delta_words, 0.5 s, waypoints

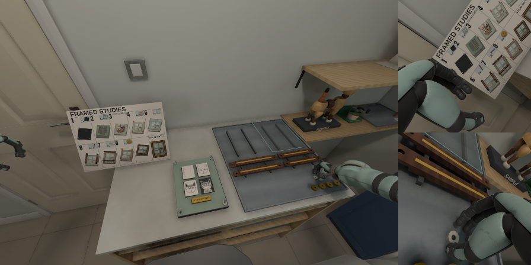R 556 640 378, 0 100 -1, 32 1 95, 26, tips 13 20 105, 20 58 105, 5 58 105. L -525 355 258, 0 100 0, -5 0 -100, 30, tips 12 -18 104, 17 -61 105, 4 -61 105. Base. Head -12 42. Camera 667, 0 69 72, 100 0 0

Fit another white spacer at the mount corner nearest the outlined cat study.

R down 10 tipaway 1 open 1t500500500i500500501m500500501 L left 1 tipaway 0 open 1t500500500i500500500m500500500 B500500500
